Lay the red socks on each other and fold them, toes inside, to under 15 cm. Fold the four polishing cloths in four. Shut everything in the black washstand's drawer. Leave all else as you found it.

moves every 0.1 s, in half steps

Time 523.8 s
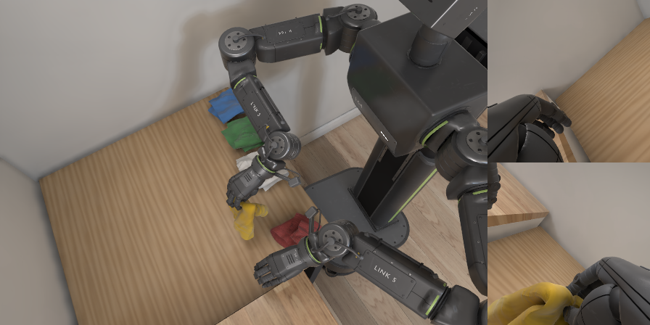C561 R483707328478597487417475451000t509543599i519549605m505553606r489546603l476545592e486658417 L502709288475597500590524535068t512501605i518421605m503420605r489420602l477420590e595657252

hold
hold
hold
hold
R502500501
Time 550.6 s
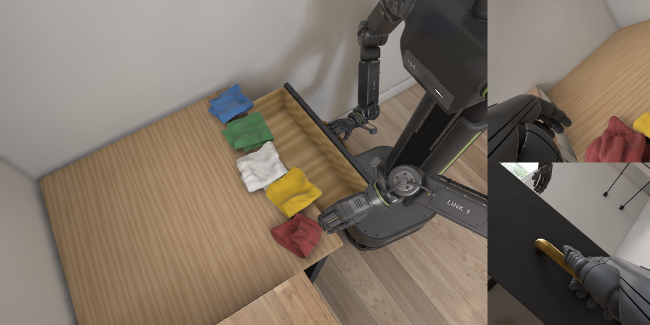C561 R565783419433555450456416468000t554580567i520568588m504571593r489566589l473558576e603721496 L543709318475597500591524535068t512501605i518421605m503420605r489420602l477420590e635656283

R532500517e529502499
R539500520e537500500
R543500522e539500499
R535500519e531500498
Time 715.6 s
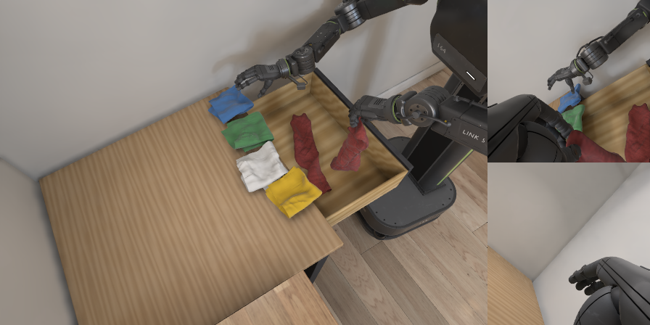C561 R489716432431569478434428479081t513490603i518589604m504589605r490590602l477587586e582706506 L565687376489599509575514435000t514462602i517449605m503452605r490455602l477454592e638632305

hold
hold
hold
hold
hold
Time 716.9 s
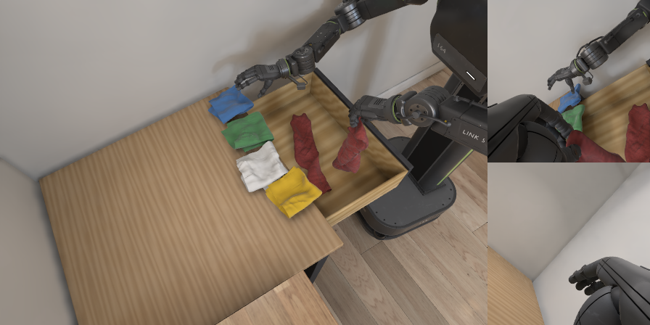C561 R489716432431569478434428479081t513490603i518589604m504589605r490590602l477587586e582706506 L565687376489599509575514435000t514462602i517449605m503452605r490455602l477454592e638632305

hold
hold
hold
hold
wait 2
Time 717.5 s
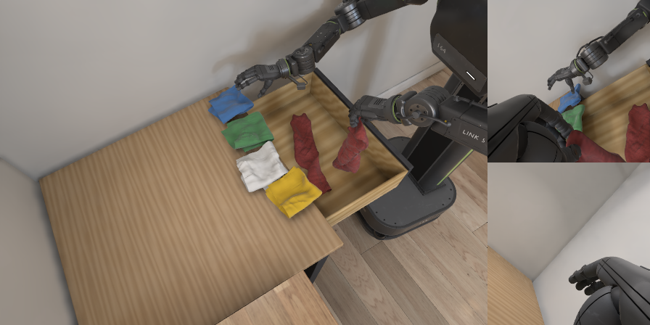C561 R489716432431569478434428479081t513490603i518589604m504589605r490590602l477587586e582706506 L565687376489599509575514435000t514462602i517449605m503452605r490455602l477454592e638632305

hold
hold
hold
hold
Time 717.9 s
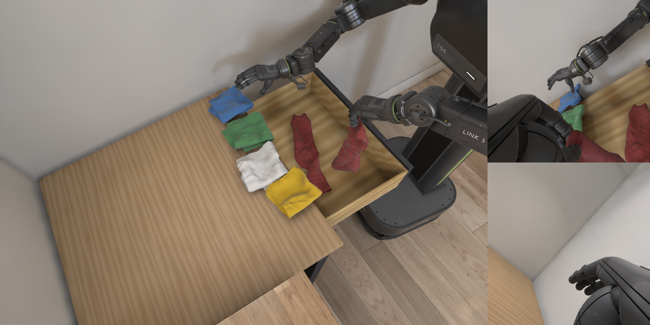C561 R489716432431569478434428479081t513490603i518589604m504589605r490590602l477587586e582706506 L565687376489599509575514435000t514462602i517449605m503452605r490455602l477454592e638632305

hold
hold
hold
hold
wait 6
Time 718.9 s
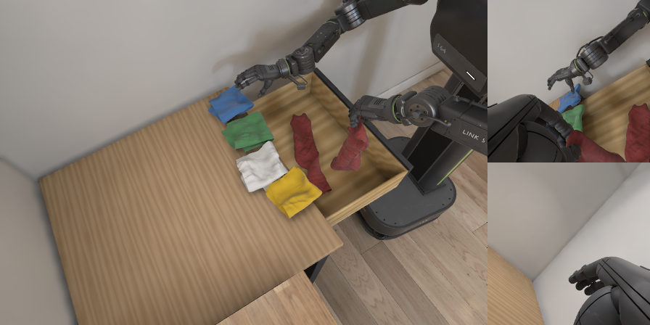C561 R489716432431569478434428479081t513490603i518589604m504589605r490590602l477587586e582706506 L565687376489599509575514435000t514462602i517449605m503452605r490455602l477454592e638632305

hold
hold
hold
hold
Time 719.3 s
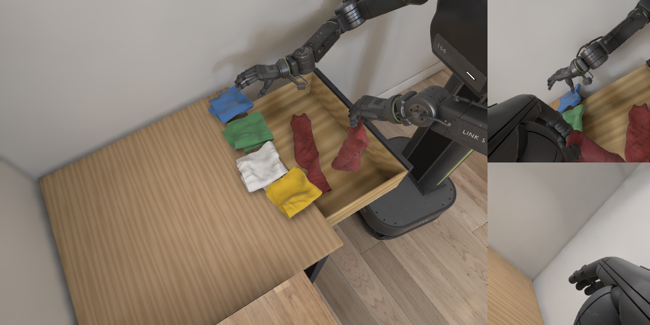C561 R489716432431569478434428479081t513490603i518589604m504589605r490590602l477587586e582706506 L565687376489599509575514435000t514462602i517449605m503452605r490455602l477454592e638632305

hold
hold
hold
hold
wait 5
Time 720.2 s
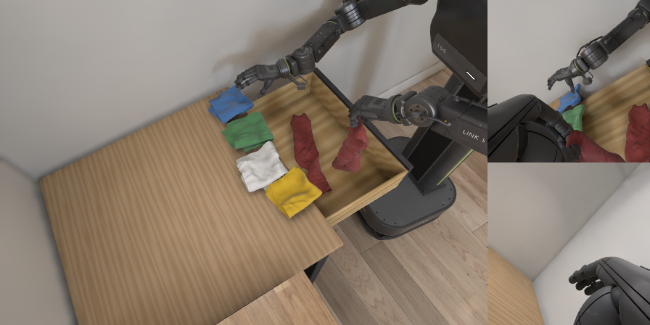C561 R489716432431569478434428479081t513490603i518589604m504589605r490590602l477587586e582706506 L565687376489599509575514435000t514462602i517449605m503452605r490455602l477454592e638632305

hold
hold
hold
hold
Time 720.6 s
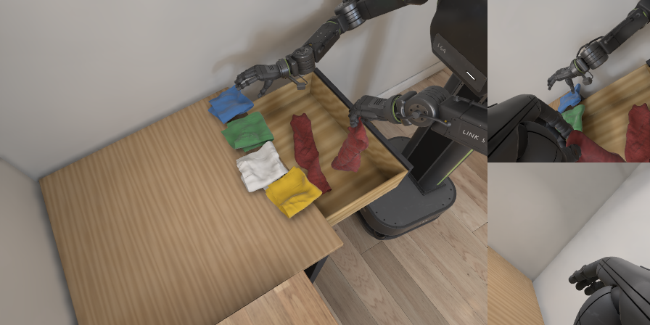C561 R489716432431569478434428479081t513490603i518589604m504589605r490590602l477587586e582706506 L565687376489599509575514435000t514462602i517449605m503452605r490455602l477454592e638632305

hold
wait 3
Re502506494
Re515524480
Re527542466
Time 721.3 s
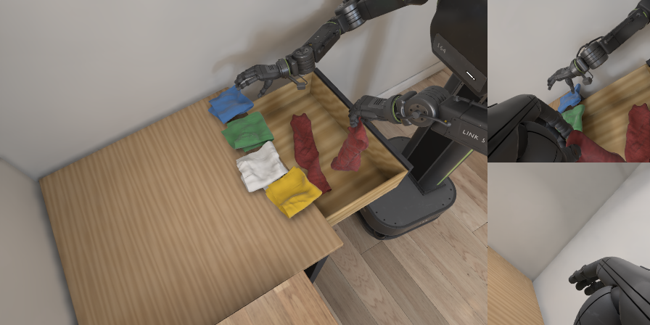C561 R489716432431569478434428479081t513490603i518589604m504589605r490590602l477587586e582707505 L565687376489599509575514435000t514462602i517449605m503452605r490455602l477454592e638632305

Re537554453
Re539554449
hold
hold
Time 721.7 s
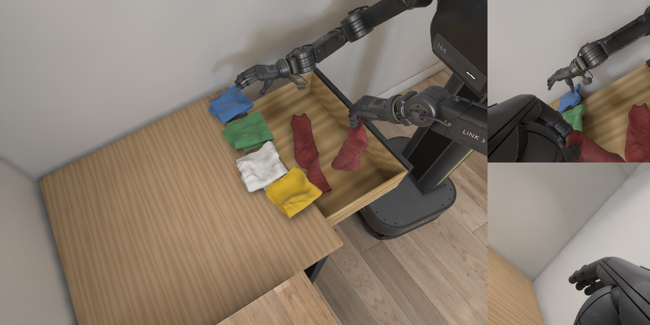C561 R489716431431569478434428479081t513490603i518589604m504589605r490590602l477587586e588714498 L565687376489599509575514435000t514462602i517449605m503452605r490455602l477454592e638632305

hold
hold
hold
hold
hold
